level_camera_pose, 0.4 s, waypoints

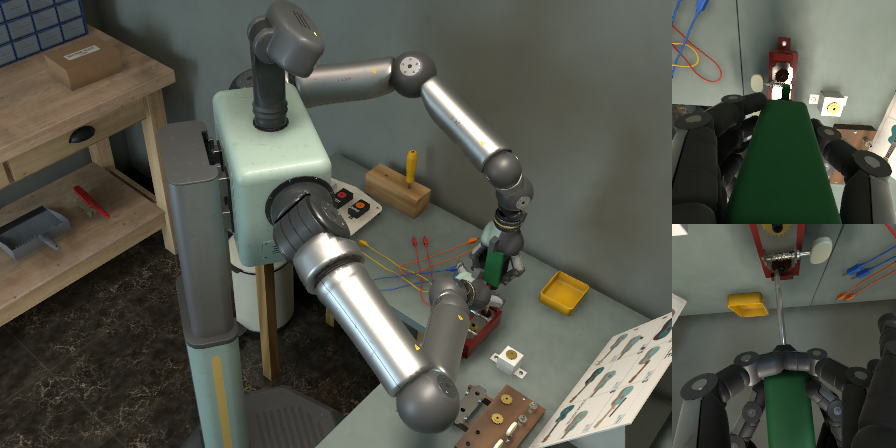R 373 1183 1126, 53 58 62, -75 -1 66, 0, tips 0 -8 128, 23 87 141, 0 4 130, -23 87 141. L 390 1144 1144, -1 100 -2, 74 -1 -67, 36, tips 0 27 144, 23 -24 146, 0 -27 146, -23 -24 146. Base. Camera 1346, 1 66 75, 100 -2 0
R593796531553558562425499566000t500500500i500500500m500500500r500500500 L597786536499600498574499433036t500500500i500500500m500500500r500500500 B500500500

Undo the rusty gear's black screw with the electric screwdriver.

R591796530553558562424500565000t500500499i500494503m500498499r500494503 L598786538500600499575500433021t500469486i500516495m500519493r500516495 B501500500
